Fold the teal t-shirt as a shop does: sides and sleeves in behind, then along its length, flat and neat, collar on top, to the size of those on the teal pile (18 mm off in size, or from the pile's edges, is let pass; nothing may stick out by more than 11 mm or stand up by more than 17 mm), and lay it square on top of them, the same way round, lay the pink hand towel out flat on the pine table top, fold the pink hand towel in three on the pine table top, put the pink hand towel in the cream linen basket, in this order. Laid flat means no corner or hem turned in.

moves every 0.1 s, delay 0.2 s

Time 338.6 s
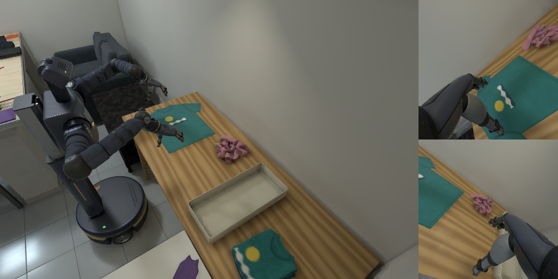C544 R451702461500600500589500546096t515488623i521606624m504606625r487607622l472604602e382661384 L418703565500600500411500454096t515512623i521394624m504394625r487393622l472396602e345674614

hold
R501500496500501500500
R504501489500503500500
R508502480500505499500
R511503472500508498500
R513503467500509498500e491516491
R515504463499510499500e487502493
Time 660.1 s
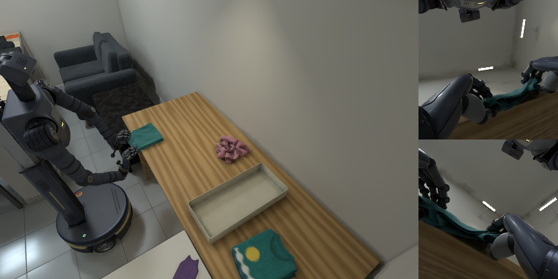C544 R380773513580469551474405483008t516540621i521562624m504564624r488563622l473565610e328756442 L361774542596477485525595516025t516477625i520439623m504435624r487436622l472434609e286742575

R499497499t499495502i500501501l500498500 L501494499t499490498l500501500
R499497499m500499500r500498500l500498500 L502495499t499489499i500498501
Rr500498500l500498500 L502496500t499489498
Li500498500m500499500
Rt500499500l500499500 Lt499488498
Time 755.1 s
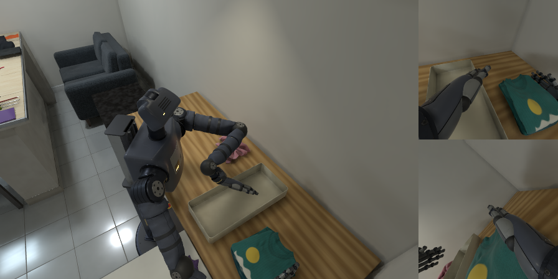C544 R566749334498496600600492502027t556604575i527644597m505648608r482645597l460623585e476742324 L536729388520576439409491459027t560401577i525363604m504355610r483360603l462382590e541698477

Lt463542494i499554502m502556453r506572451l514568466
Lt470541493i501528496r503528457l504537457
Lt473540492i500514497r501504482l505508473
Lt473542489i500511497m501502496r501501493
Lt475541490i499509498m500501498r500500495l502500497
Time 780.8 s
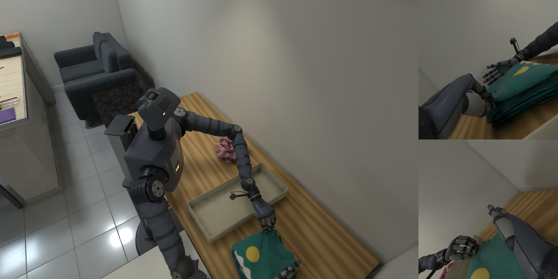C544 R568747336498496600600493502028t556604575i527644597m505650607r482645597l460623585e476742324 L567752368526577441469564570000t515464625i521450626m506449627r487453622l473451609e537714491

L498499497
L497498496
L497498496
L497499496
L497499496
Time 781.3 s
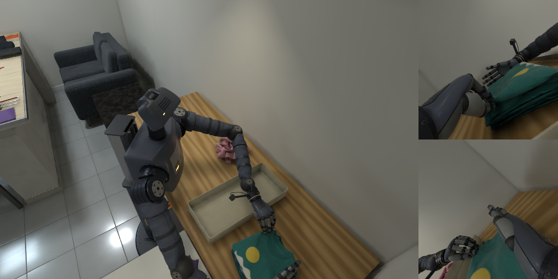C544 R568747336498496600600493502028t556604575i527644597m505650607r482645597l460623585e476742324 L566752366526577441469564570000t515464625i521450626m506449627r487453622l473451609e537714490

L497500497
L498500498
L499500499
L500501499
L500503499
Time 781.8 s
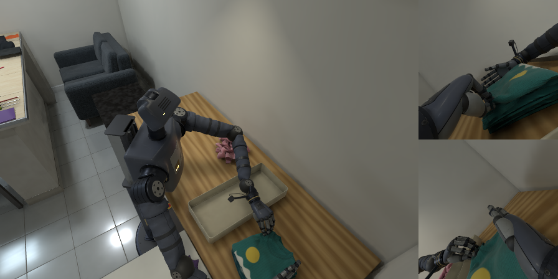C544 R568747336498496600600493502028t556604575i527644597m505650607r482645597l460623585e476742324 L565751365526577441470564570000t515464625i521450626m506449627r487453622l473451609e537714488

L500505500
L500506500
L500506500
L499505499
L499505499
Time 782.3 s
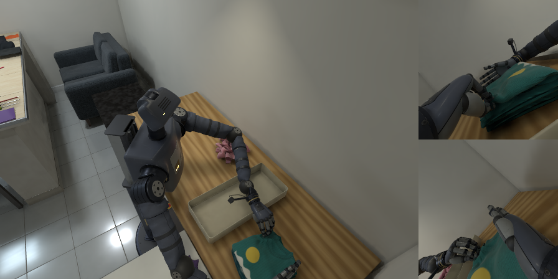C544 R568747336498496600600493502028t556604575i527644597m505650607r482645597l460623585e476742324 L565754364526577441469564570000t515464625i521450626m506449627r487453622l473451609e537716488

L500504500
L501502500
hold
L502500500
L503500501
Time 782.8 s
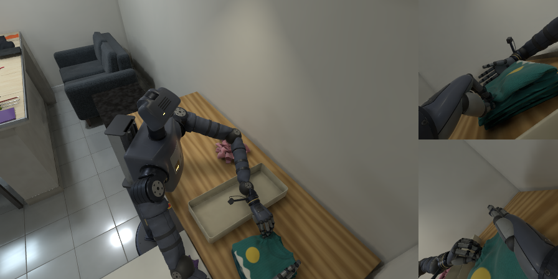C544 R568747336498496600600493502028t556604575i527644597m505650607r482645597l460623585e476742324 L565756364526577441470564570000t515464625i521450626m506449627r487453622l473451609e536718487

L504500502
L505500503
L505500502
L505500502
L504500502
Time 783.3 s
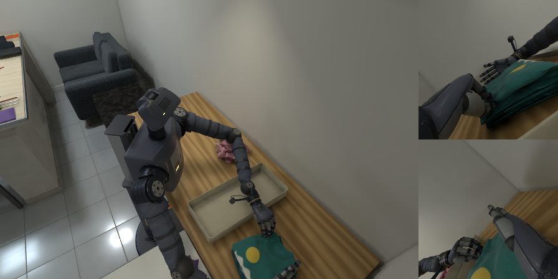C544 R568747336498496600600492502028t556604575i527644597m505650607r482645597l460623585e476742324 L567756365526577441469564570000t515464625i521450626m506449627r487453622l473451609e536718488

L503500502
L502500501
hold
hold
hold
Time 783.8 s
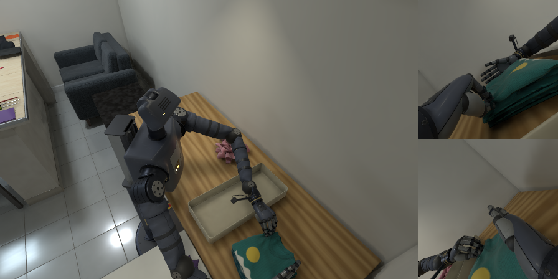C544 R568747336498496600600492502028t556604575i527644597m505650607r482645597l460623585e476742324 L569756366526577441469564570000t515464625i521450626m506449627r487453622l473451609e536718488

L499498500
L499496500
L499495500
L499495501e503492501
L499496502
L498496503
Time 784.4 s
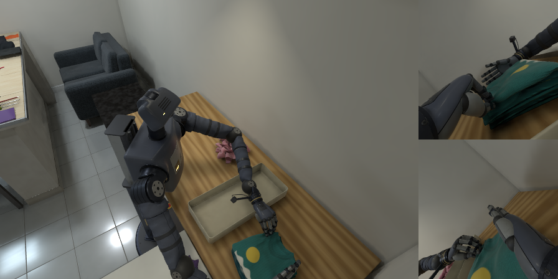C544 R568747336498496600600493502028t556604575i527644597m505650607r482645597l460623585e476742324 L568754365526577441469564570000t515464625i521450626m506449627r487453622l473451609e536717488

L498497503
L498499504
L498500504
L498500503
hold
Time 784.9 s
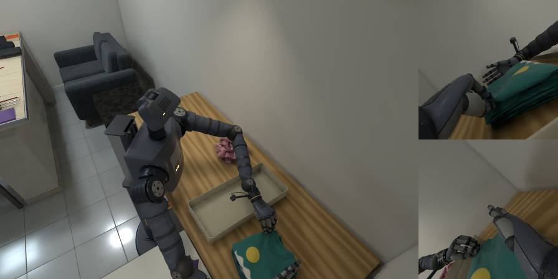C544 R568747336498496600600493502028t556604575i527644597m505650607r482645597l460623585e476742324 L567753367526577441469564570000t515464625i521450626m506449627r487453622l473451609e537714490

L500500501
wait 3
Lt503469486i499514494m499507495r499495500l498495501
Lt501492495i500495500m498491499r500489500l498487501
Lt499510499i500484500m498486499r499480500l499481500
Lt498514499i497485499m499487499r500486500l501483499
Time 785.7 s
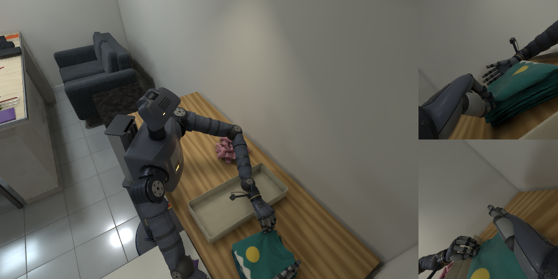C544 R568747336498496600600493502028t556604575i527644597m505650607r482645597l460623585e476742324 L567753368526577441469564570000t516463625i524449626m506448627r487450622l472449610e537715491

Lt499516501i497484498m499488499r501491500l501490499
Lt500507501i498493500m500494500r501495500l501495500
Lt500501500i499498500
hold
L500499500
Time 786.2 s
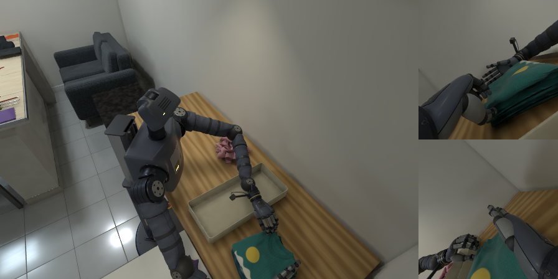C544 R568747336498496600600493502028t556604575i527644597m505650607r482645597l460623585e476742324 L567753368526577441469564570032t515477624i520430625m504431625r488432622l472429609e537714491

hold
L500498501
L499497501
L499498502
L499498503
L498497505
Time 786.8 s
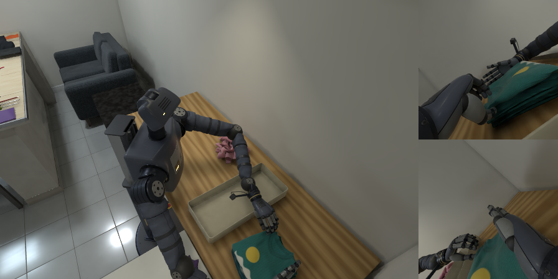C544 R568747336498496600600493502028t556604575i527644597m505650607r482645597l460623585e476742324 L567752368526577441469564570030t515476624i521431625m504431625r488431622l472428610e537714491

L498496505
L498495506
L497493506
L497491506
L498491505
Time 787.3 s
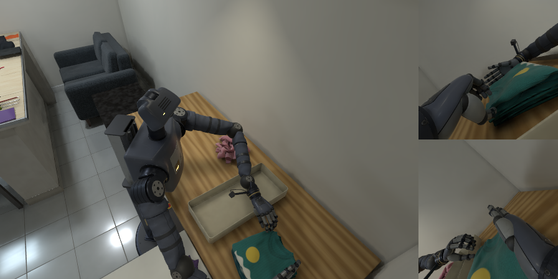C544 R568747336498496600600493502028t556604575i527644597m505650607r482645597l460623585e476742324 L566750370526577441470564570030t515476624i521431625m504431625r488431622l472428610e538712494

L499494503
hold
hold
hold
R500498497 L499496500501498501500
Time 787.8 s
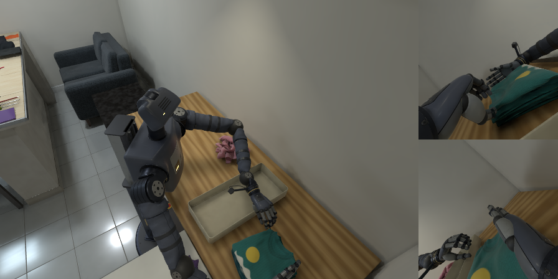C544 R568747336498496600600492502028t556604575i527644597m505650607r482645597l460623585e476742324 L565747372526577441469564570030t515476624i521431625m504431625r488431622l472428610e538709496

R501496494 L497491501503496502500
R502493490 L495487501505494503500
R503492488 L494485501507492504500e508458488
R503491486 L494483501508490505500e506455485
R502491486e508488495 L494483501509489505500e503458483
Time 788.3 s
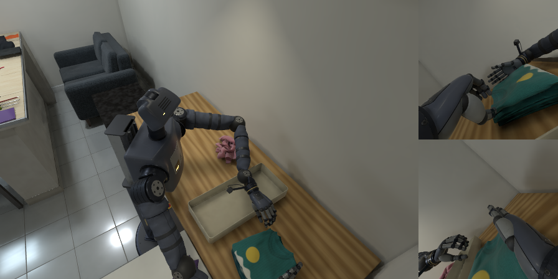C544 R569744332498496600600493502028t556604575i527644597m505650607r482645597l460623585e478740324 L564743373527581447462559571030t515476624i521431625m504431625r488431622l472428610e540702495

R500492490496500499500 L494486500507489505500e501470485
R499494493492499499500 L494491499503489506500e500484487
R499493494489498498500 L495491498500489506500e500493490
R499494495486498498500e498491491 L496493498498489506500e500499491
R498495497485498498500e495495489 L496494498497489506500e500501492
